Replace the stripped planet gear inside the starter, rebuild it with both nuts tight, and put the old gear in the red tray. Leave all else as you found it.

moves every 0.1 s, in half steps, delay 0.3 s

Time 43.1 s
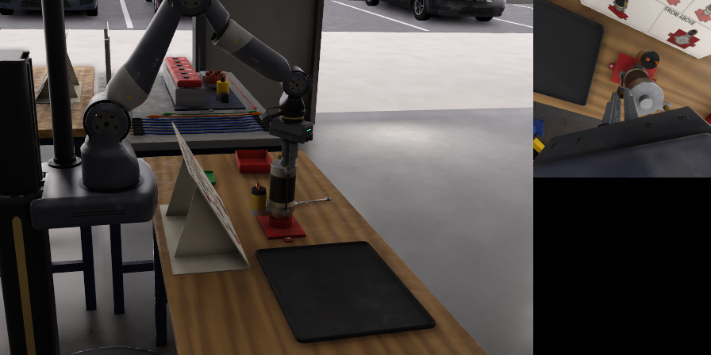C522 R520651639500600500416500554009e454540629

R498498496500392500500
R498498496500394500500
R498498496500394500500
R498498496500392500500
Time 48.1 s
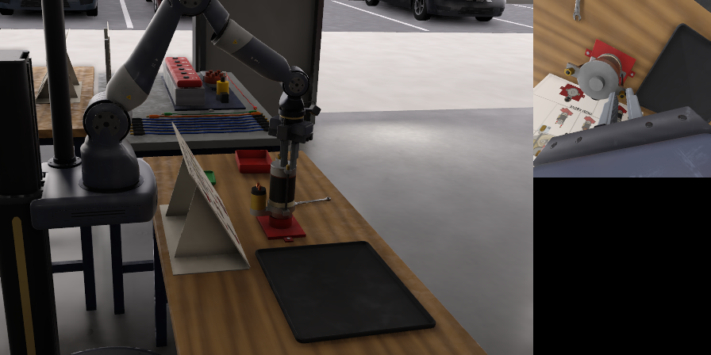C522 R520651639500600500584500445015e454540628

R499500498500456500500
R499500498500416500500
R497500499500398500500
R497500499502394499500
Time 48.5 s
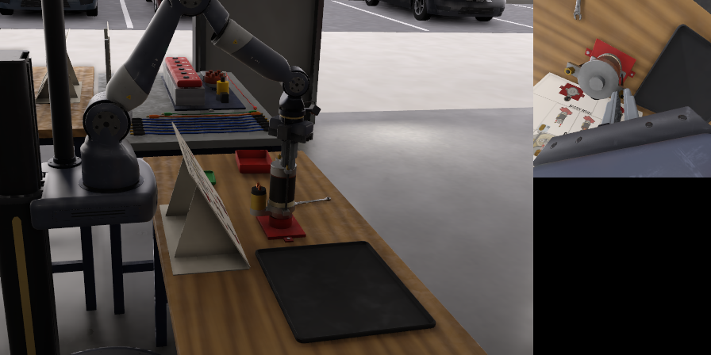C522 R520651639500600500585500447009e454540628

R497500499503392501500
R497500499501394502500
R497500499500396500500
R497500499500396500500
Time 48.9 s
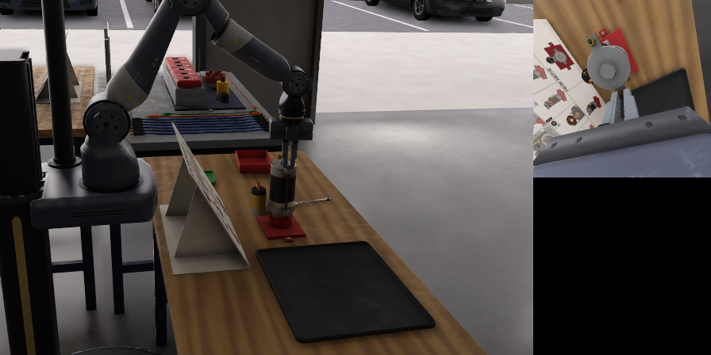C522 R520651639501600500599499516009e454540628

R497500499500392500500
R497500499500392500500
R497500497501394502500
R497500497501394502500
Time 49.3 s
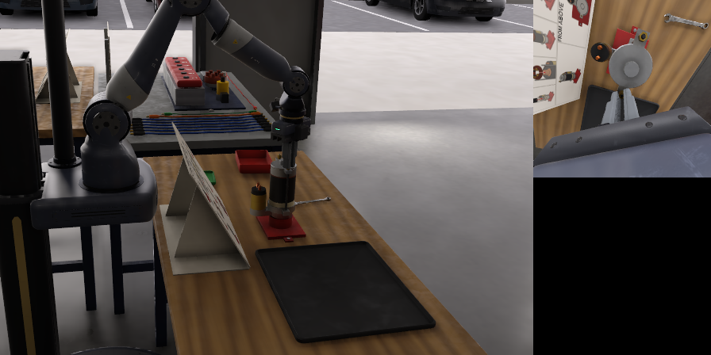C522 R520651639500600500558500581009e454540628

R497500497500394500500
R497500497500392500500
R497500497500392500500
R497500497500394500500
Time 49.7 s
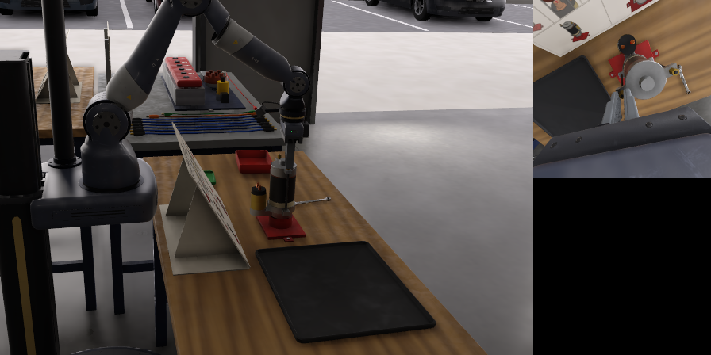C522 R520651639500600500482500598009e454540628

R497500497500394500500
R497500497500392500500
R498500496500394500500
R498500496500394500500
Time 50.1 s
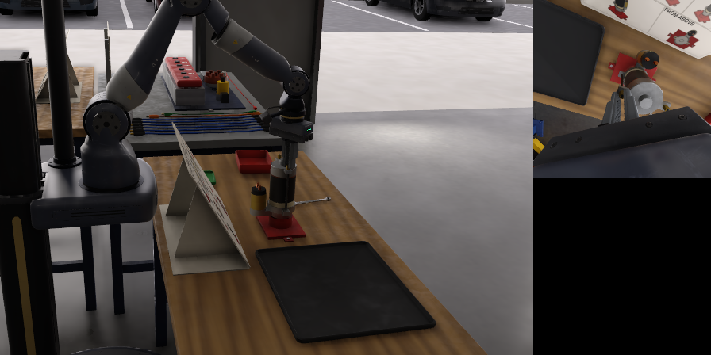C522 R520651639500600500416500554009e454540629

R498500496500392500500
R498500496502394499500
R498500496502394499500
R498500496500394500500
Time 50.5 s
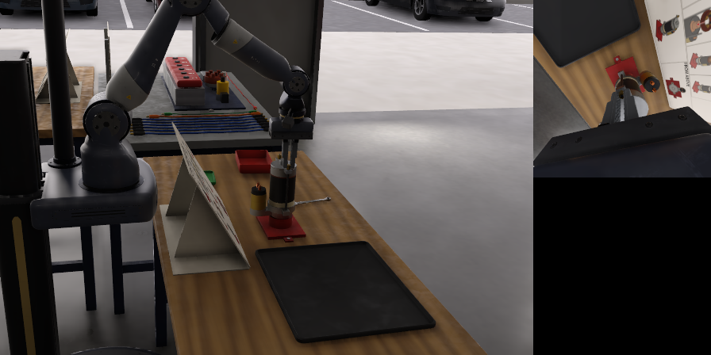C522 R520651639500600500403500477009e454540629

R498500496500394500500
R498500496500402500500
R499500498500440500500
R499500498500478500500
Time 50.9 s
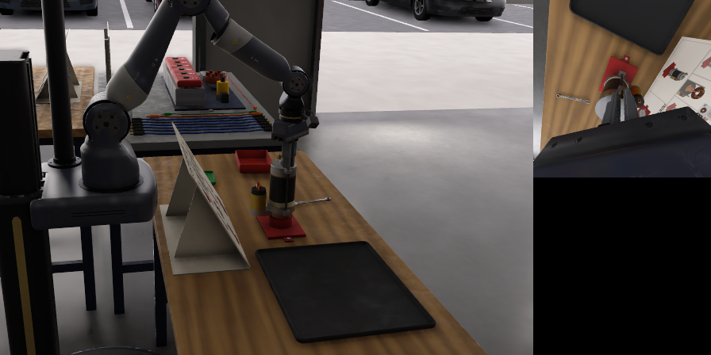C522 R520651639500600500450500414009e454540628

hold
hold
R499500498500500500510
R499500498500500500508
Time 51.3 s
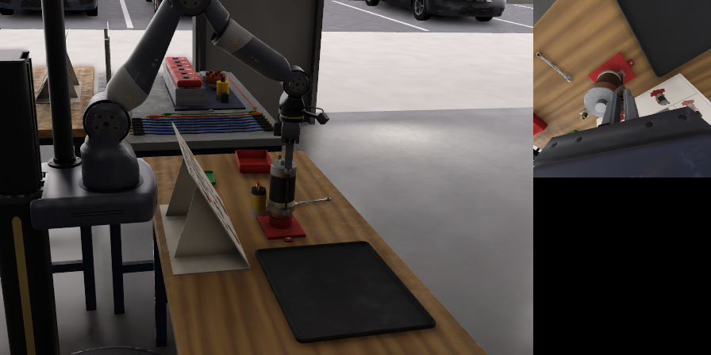C522 R520651639500600500495500400009e454540628

hold
hold
R499498498499508498500
R499498498499546498500
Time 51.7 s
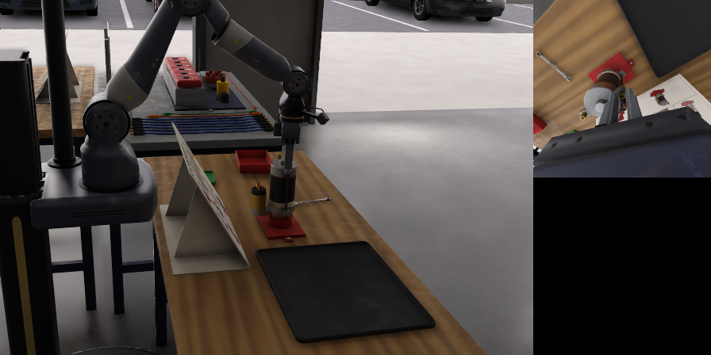C522 R520651639499600500495500400017e454540628

R499498498500584500500
R499500498500604500500
R498500501500606500500
R498498501500608500500
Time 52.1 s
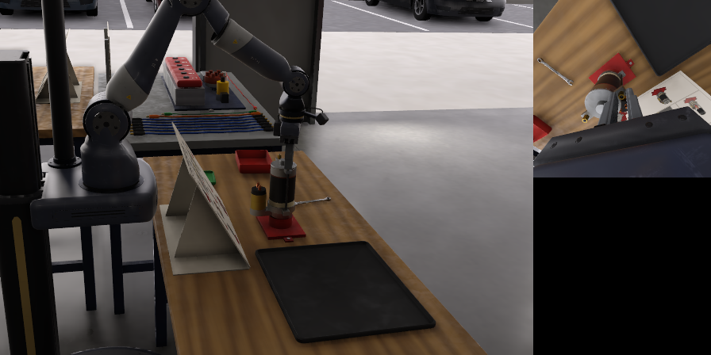C522 R520651639500600500481500402017e454540628

R497498499500606500500
R499498498498606501500
R499500498498606501500
R499500498500606500500
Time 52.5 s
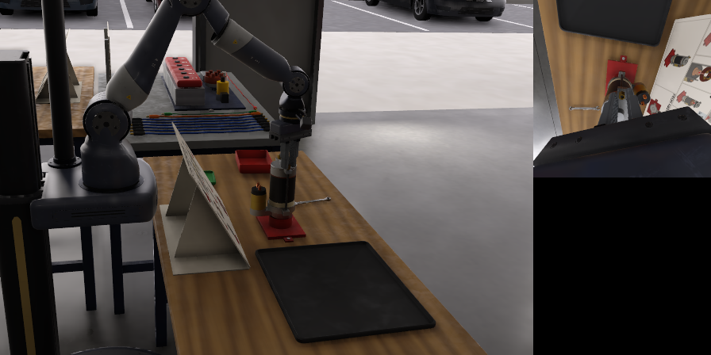C522 R520651639500600500417500445017e454540628

R497498499500606500500
R497498499500606500500
R498500501498606501500
R499500498498608501500
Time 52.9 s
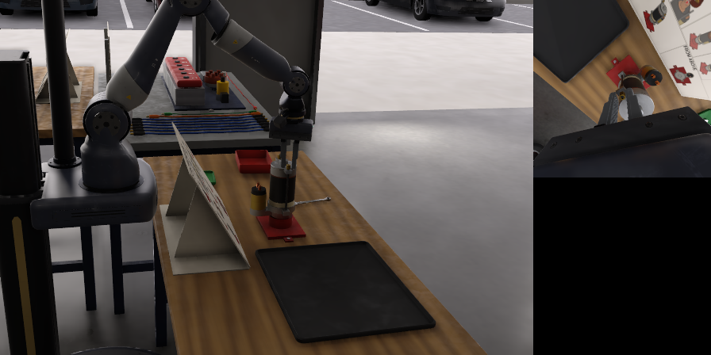C522 R520651639500600500402500522017e454540628

R499498498500608500500
R499498498500606500500
R498498501500606500500
R498500501500606500500
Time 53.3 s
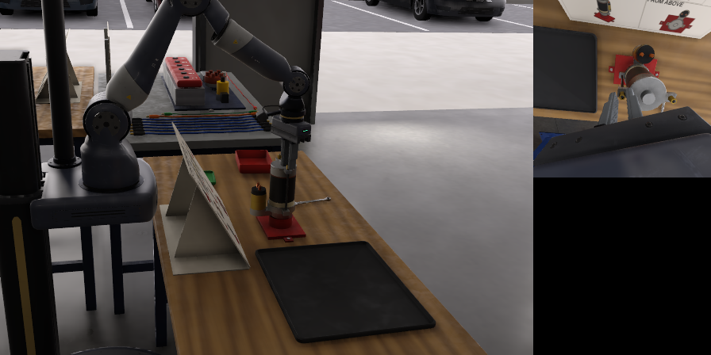C522 R520651639500600499448500585017e454540629

R497500499500606500500
R499500498498606501500
R499498498498608501500
R499498498500608500500
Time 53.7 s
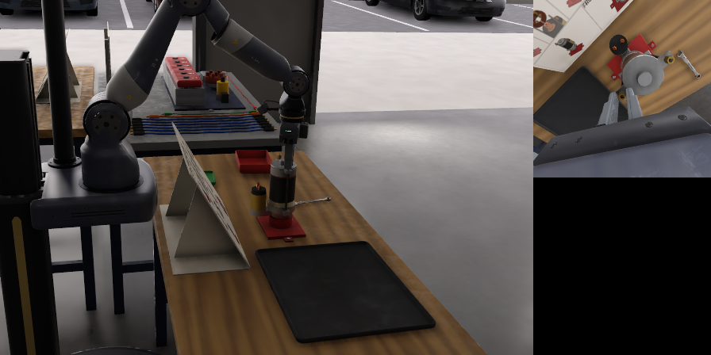C522 R520651639500600500526500597017e454540628

R497498499499606498500
R497500499500604500500
R498500501500608500500
R499498498498606501500
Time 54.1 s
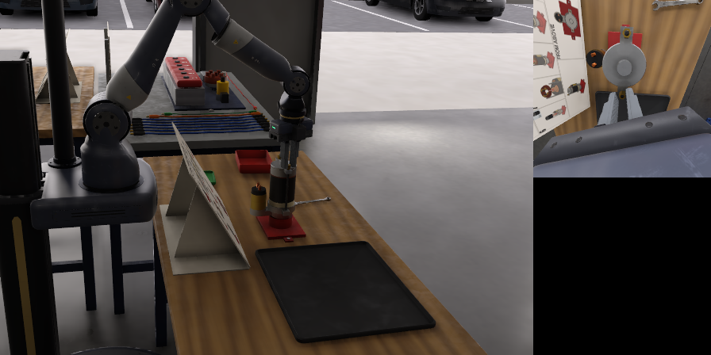C522 R520651639500600500588500548017e454540628

R499498498498598501500
R499498498500562500500
R500500500500522500500
hold
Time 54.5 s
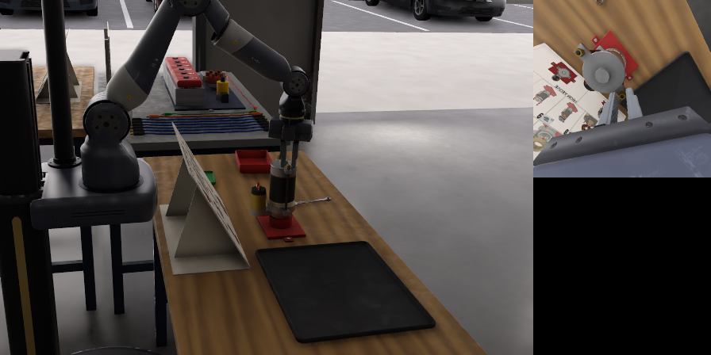C522 R520651639500600500596500471017e454540628

hold
R497498499499498498483
hold
R497498499500500500500
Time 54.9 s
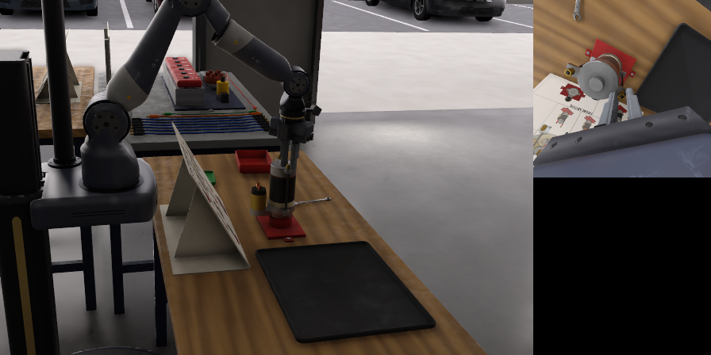C522 R520651639499600500583501445017e455540628

hold
R499498498500492500500
R499498498502456499500
R499498498502416499500
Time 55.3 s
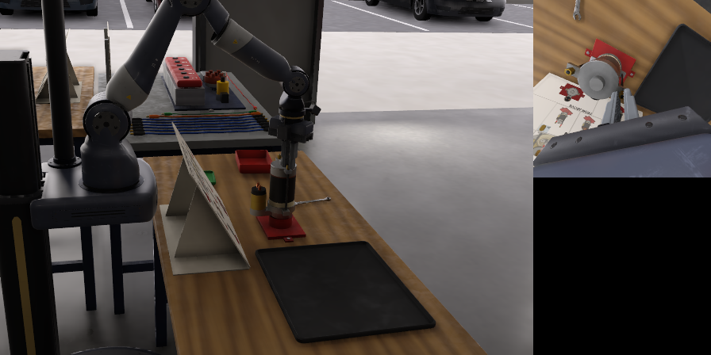C522 R520651639500600500584500446010e454540629

R499498498500396500500
R497498499500394500500
R497498499500394500500
R497498499501396502500
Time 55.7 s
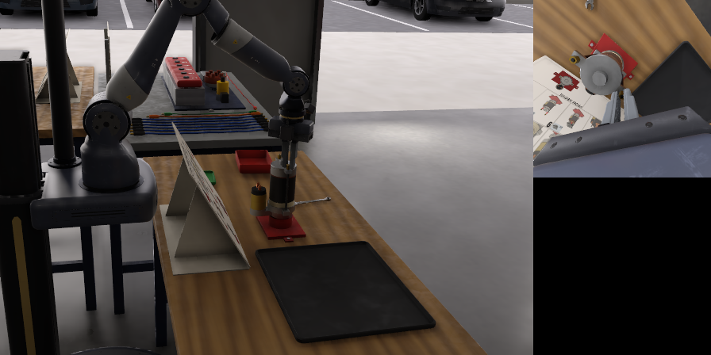C522 R520651639500600500597500476009e454540628

R497498499501394502500
R497498499502392499500
R497498499502392499500
R497498499500394500500
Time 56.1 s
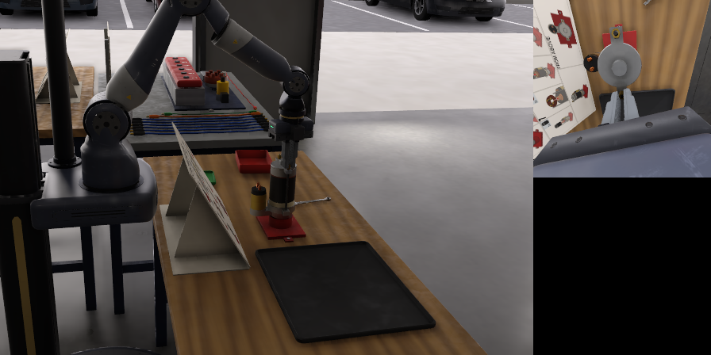C522 R520651639500600500585500552009e454540629

R497498497500394500500
R497498497501394502500
R497498497500394500500
R497498497500396500500
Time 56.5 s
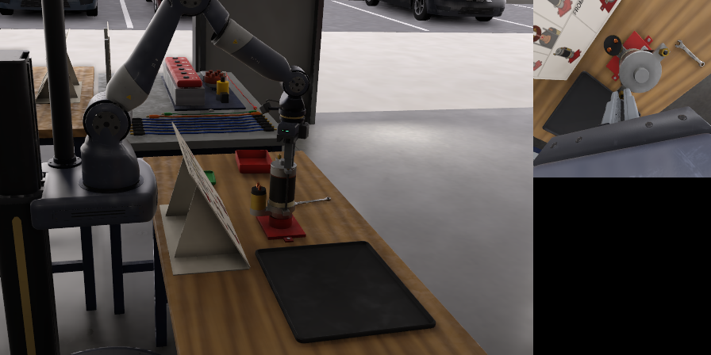C522 R520651639500600500520500598009e454540629

R497498497500392500500
R497498497500392500500
R497498497500394500500
R497498497500394500500
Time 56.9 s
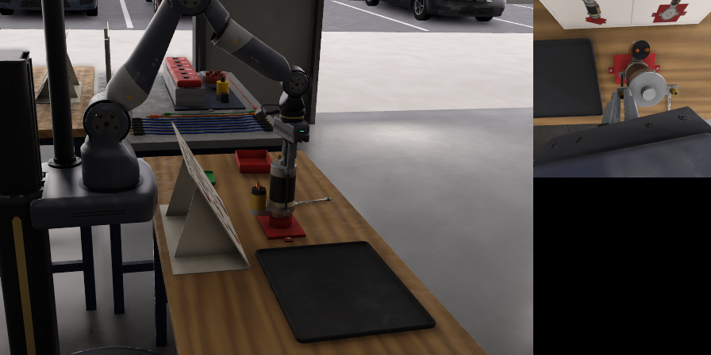C522 R520651639500600500444500583009e454540628

R498498496500394500500
R498498496500392500500
R498498496500392500500
R498498496500396500500
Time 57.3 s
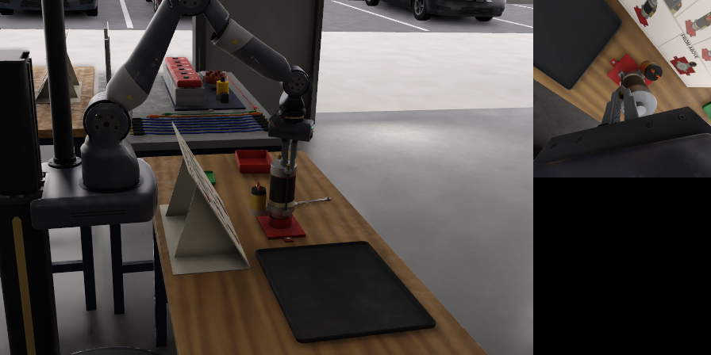C522 R520651639500600500402500517009e454540628

R498498496500394500500
R498498496500394500500
R498498496502392499500
R499498498502400499500
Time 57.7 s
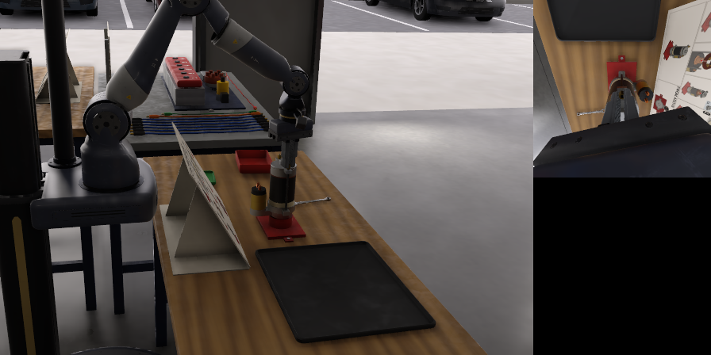C522 R520651639500600500420500440009e454540629

R499498498500438500500
hold
R499500498
hold
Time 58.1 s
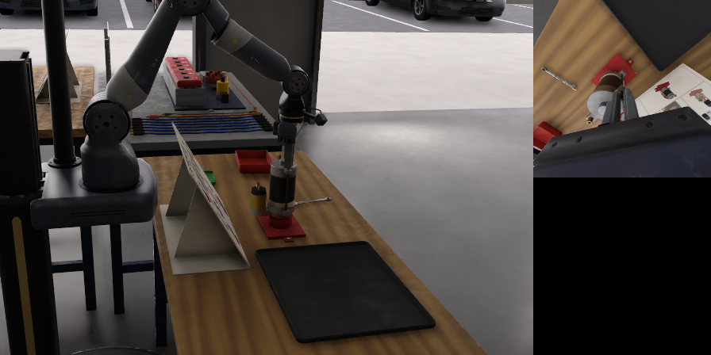C522 R520651639500600500486500401009e454540628

R499498498
R499486498
R499470498
R500454496500508500500
R502450490500524500500
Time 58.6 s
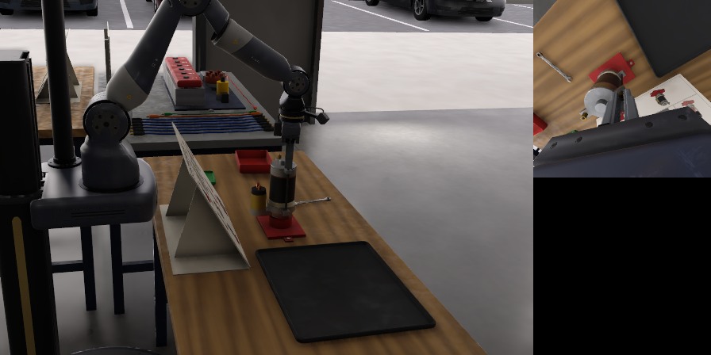C522 R520651639500600500494500400009e454540628

R512482468500552500500
R521518445500576500500
R524542437500588500500
R523552439498590501500
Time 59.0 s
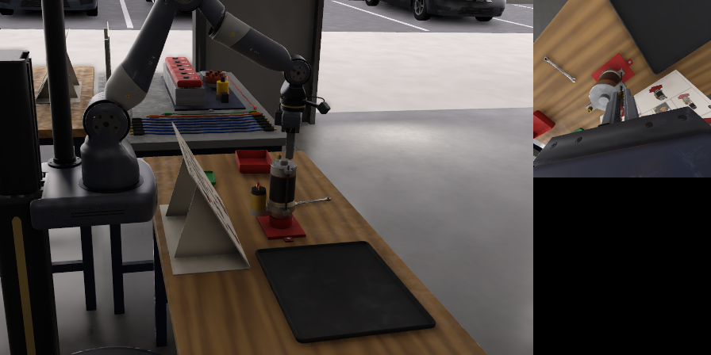C522 R520642638500600500486500401009e450538627

R524556441498590501500
R523556444499588498500
R522556442499590498500
R521556445497590499500
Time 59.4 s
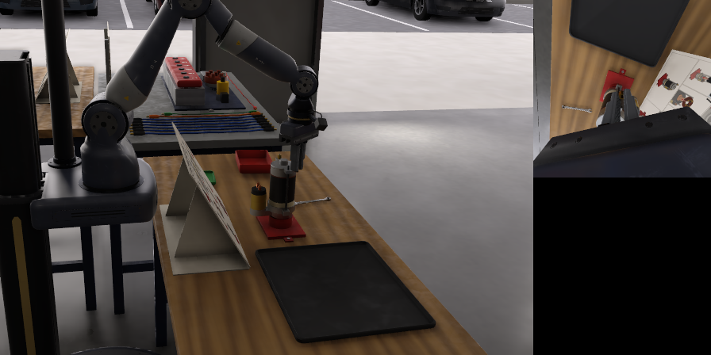C522 R525648627500600501436500423009e457542623

R521556445498590501500
R521556445500590500500
R522556442499590498500
R521556445498590501500
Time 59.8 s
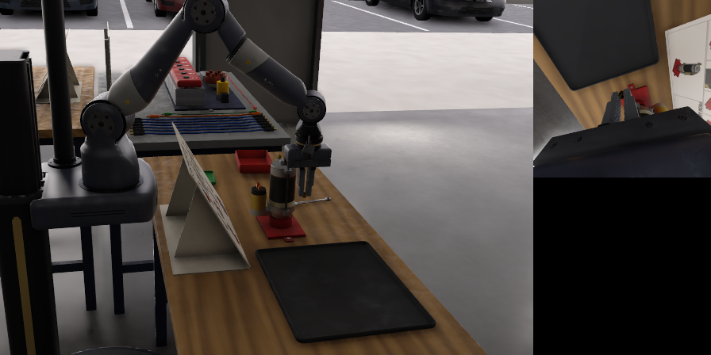C522 R531662613500600500401500488009e466549617

R521556445498590501500
R521556445497590499500
R519562450499590498500
R516566458500586500500
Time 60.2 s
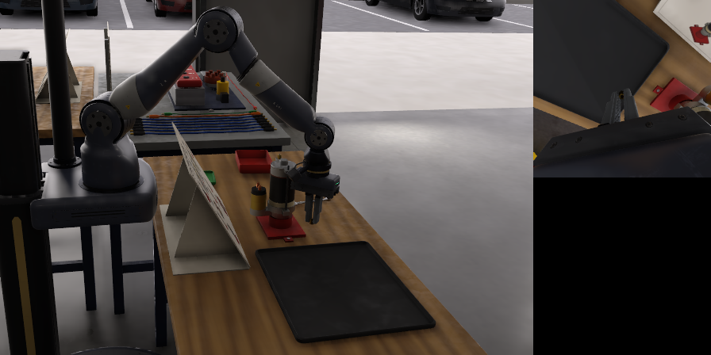C522 R536675601499600500416499554009e475559610

R508566474500568500500
R502560490499546498500
R499536498499522498500
hold
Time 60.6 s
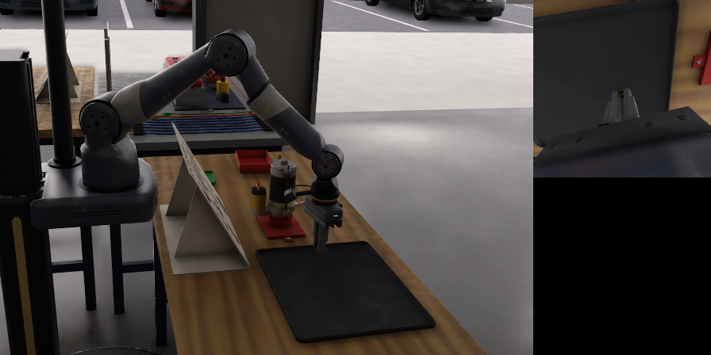C522 R540689590499600500467500594009e482571603

hold
hold
hold
hold
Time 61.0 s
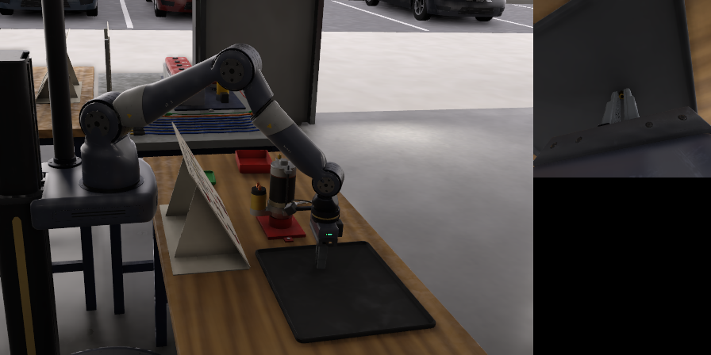C522 R541698588500600500488500599009e485577602

hold
R496498502
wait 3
R500502500
R500504500
R498506501
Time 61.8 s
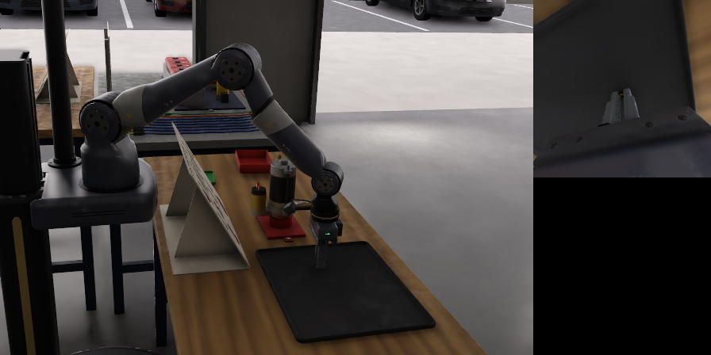C522 R541697589500600500488500599009e485577602

R498508501
R498508501
R498498501
hold
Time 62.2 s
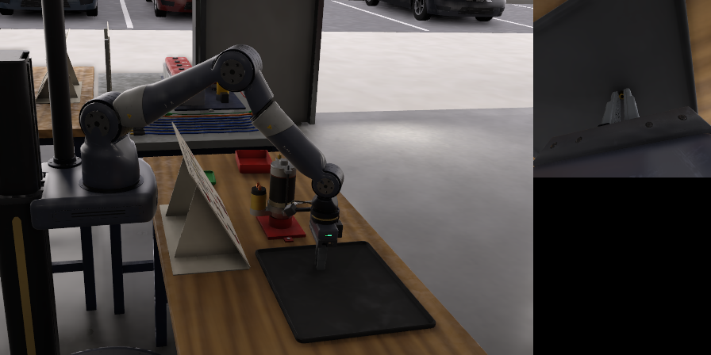C522 R541699589500600500488500599009e485578602

hold
R499498498
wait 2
R498498501500500500511
hold
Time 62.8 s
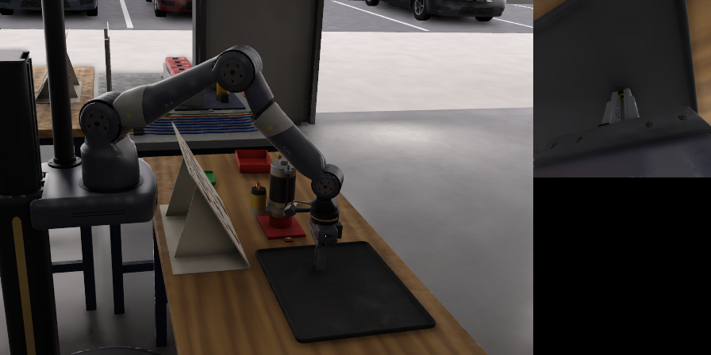C522 R541699589500600500488500599009e485578602

hold
hold
hold
hold
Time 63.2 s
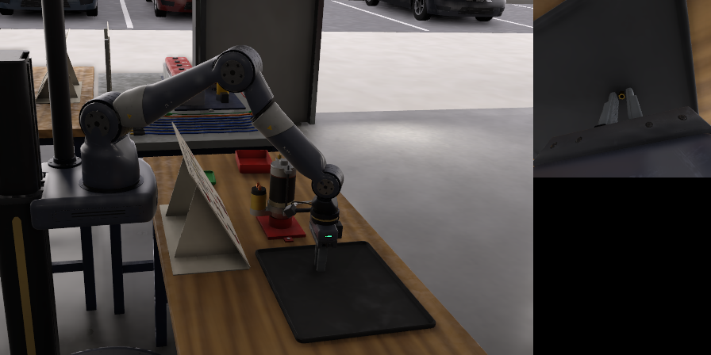C522 R541699589500600500488500599017e485578602

R497470499500504500500
R497440503498512501500
R491422519498532501500
R485418540500550500500
R479420555500556500500
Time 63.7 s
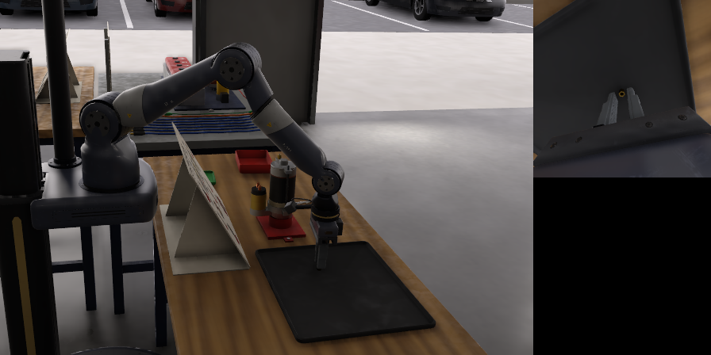C522 R541697589500600500489500599020e484576602

R474426564500558500500
R472428569500560500500
R473430571500560500500
R473430571501558502500
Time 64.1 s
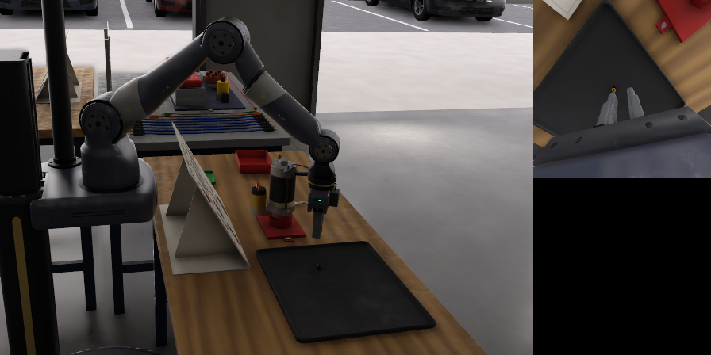C522 R538678598500600500526500596020e478563608

R472430569501558502500
R471432568500560500500
R473430571500560500500
R472436574501560502500
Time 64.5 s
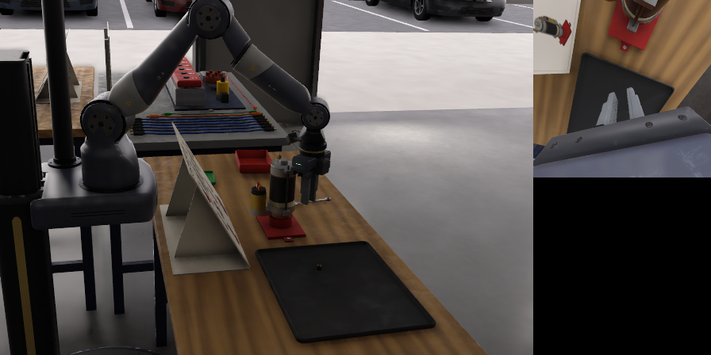C522 R532662614500600500565500576020e468551616

R471446577501560502500
R468466585500558500500
R465482592500558500500
R464490595500560500500
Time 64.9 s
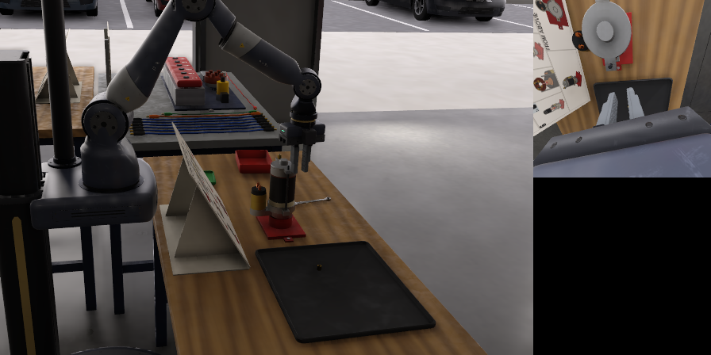C522 R526648630500600500592500539020e458542624

R465492592500560500500
R470494579500550500500
R475496562501540502500
R485498535503524501500
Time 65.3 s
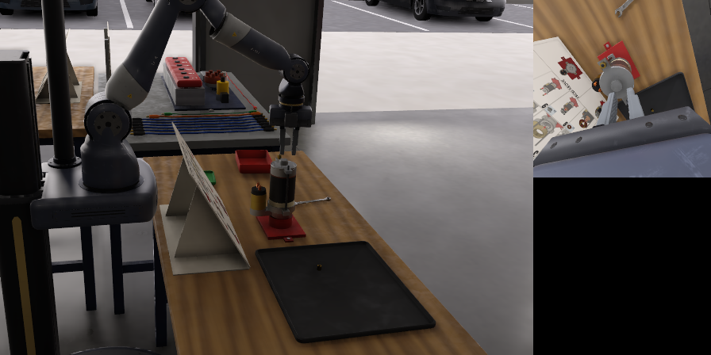C522 R519644650500600499600500495020e451539632

R496498511502508499500
R499498498
hold
hold
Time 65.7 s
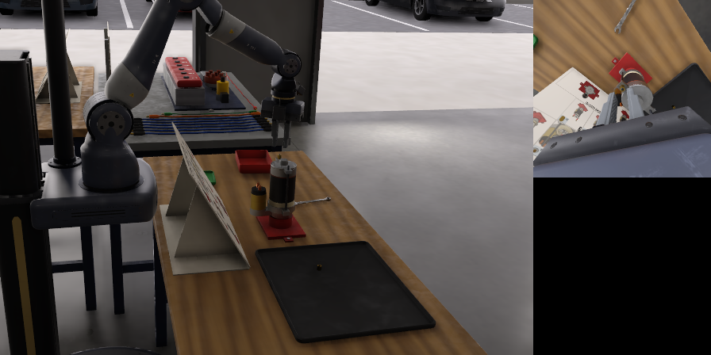C522 R515644661500600500596500471020e449538637

hold
hold
R500500496
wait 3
R496518502
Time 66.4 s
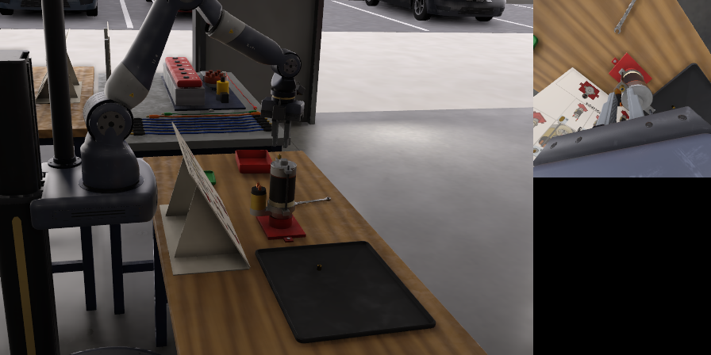C522 R515644661500600500596500471020e449538637

R496536502
R497536499
R499526498
R499512498
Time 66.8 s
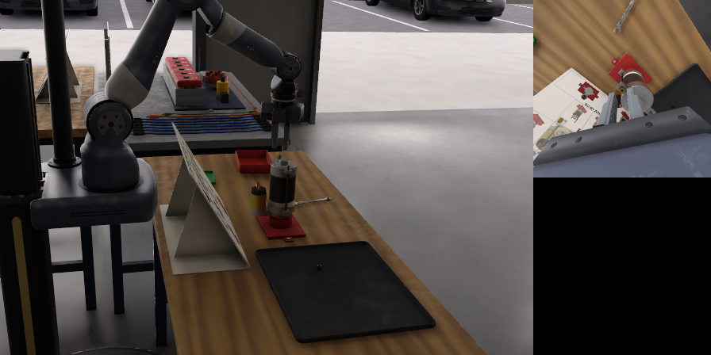C522 R515647661500600500596500471020e450539637

hold
hold
R497500499500500500480
hold
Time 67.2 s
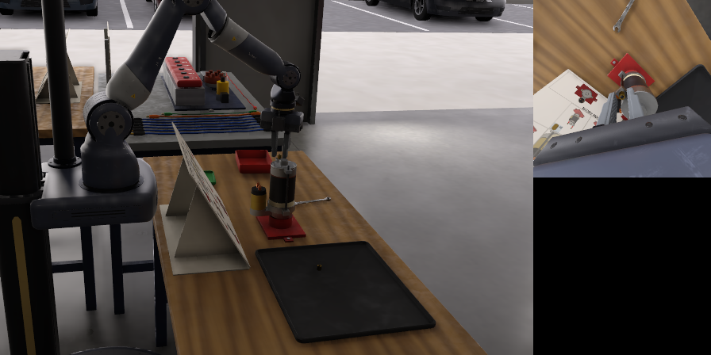C522 R515652661500600500596500471020e452541638

hold
hold
R497498499500492500500
R497498499500456500500
R497498499500418500500
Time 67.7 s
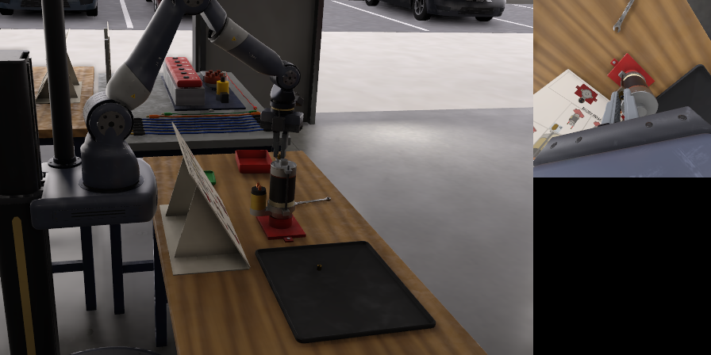C522 R515652661500600500596500471010e452541638

R497498499500400500500
R497498499501394502500
R499498498501396502500
R499498498503394501500
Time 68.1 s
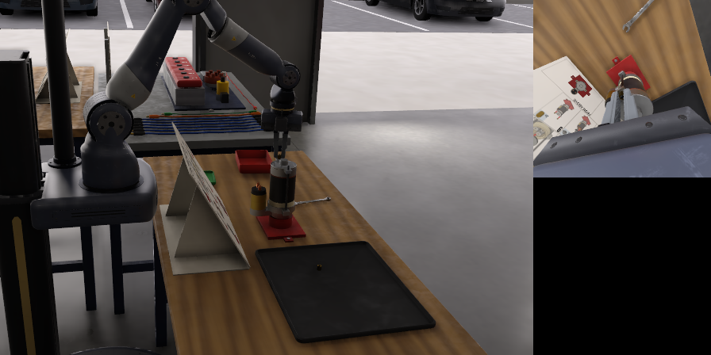C522 R515652661500600500600500503009e452541638

R499498498502394499500
R499498498500396500500
R497498499500396500500
R497498499500394500500
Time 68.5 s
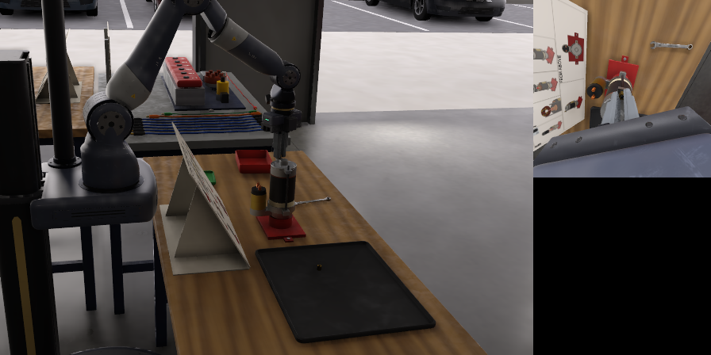C522 R515652661500600500568500574009e452541638

R497498499502396499500
R499498498502396499500
R499498498500396500500
R499498498500396500500
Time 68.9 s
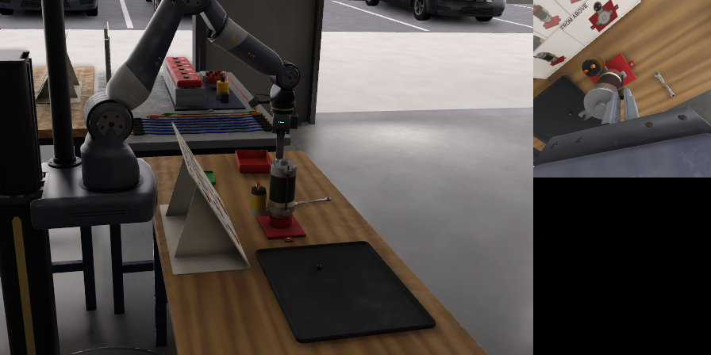C522 R515652661500600499495501600009e452541638

R497498499500396500500
R497498499500394500500
R497498499500394500500
R497498499501396502500
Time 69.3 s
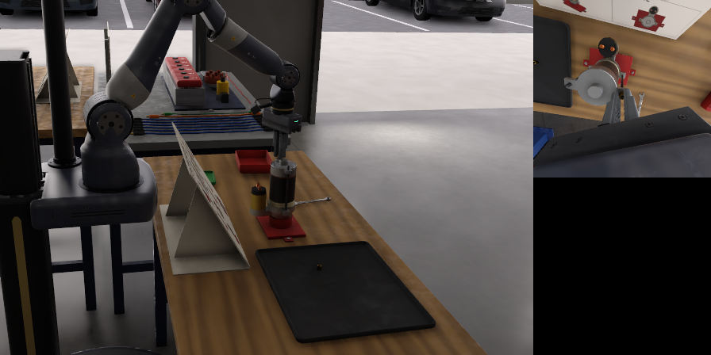C522 R515652661500600500426500567009e452541638

R497498499501396502500
R497498499502396499500
R497498499502396499500
R497498499500396500500
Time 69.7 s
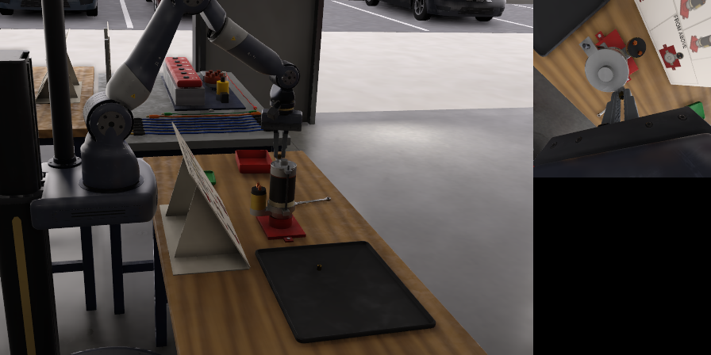C522 R515652661500600500400500494009e452541638

R497498499501394502500
R497498499501396502500
R497498499502396499500
R497498499502402499500
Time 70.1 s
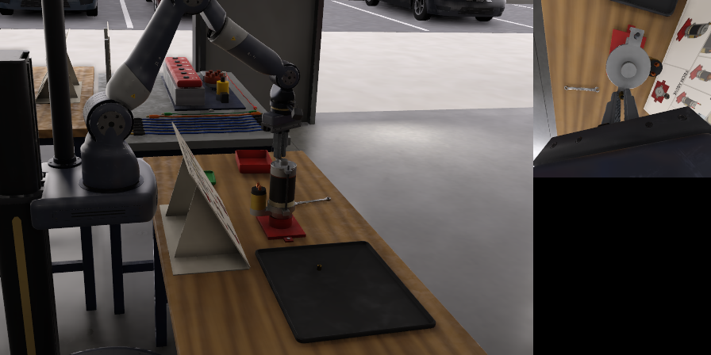C522 R515652661500600500434500425009e452541638

R497498499500440500500
hold
hold
hold
